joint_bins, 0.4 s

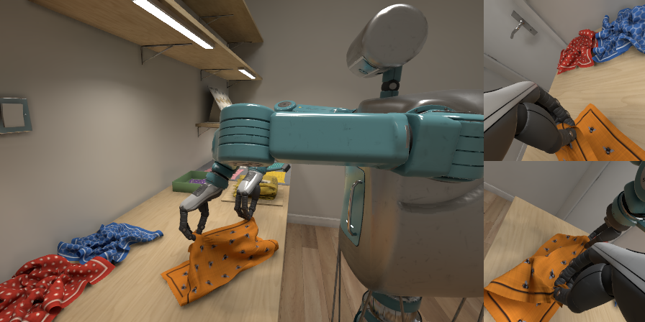R joints 108 36 -119 120 60 -30 43, 424 -37 887, -5 7 -100, 52 86 4, 0, tips 16 44 122, 21 58 125, 4 57 124. L joints 102 12 -110 88 65 -96 125, 543 107 887, -5 7 -100, -67 -74 -2, 0, tips 16 -41 123, 21 -55 124, 4 -57 124. Torso joints 268. Base. Camera 308 655 1220, 20 -96 -22, -98 -20 1

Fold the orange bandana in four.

111 127 125 114 107 131 126 0 128 128 128 128 128 128 128 128 128 115 117 120 105 117 146 132 0 128 128 128 128 128 128 128 128 128 129 128 128 128
